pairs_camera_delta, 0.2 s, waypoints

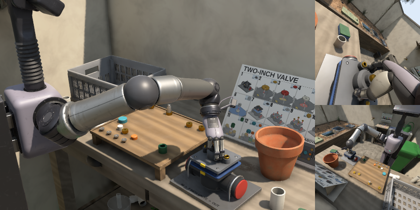R 184 149 1166, 4 90 43, 4 42 -90, 46, tips 13 9 105, 21 67 105, 5 68 105, -8 36 47. Base. Camera 768, -4 -91 -42

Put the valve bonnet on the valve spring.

position x=+0 y=+6 z=+2 grip=-15 thumb thumb_x=+3 thumb_y=+36 thumb_z=-10 index index_x=-3 index_y=-20 index_z=-5 middle middle_x=+0 middle_y=-17 middle_z=-5 ring ring_x=+0 ring_y=+0 ring_z=+0 | base forward=+0 left=+0 turn_left=+0.0
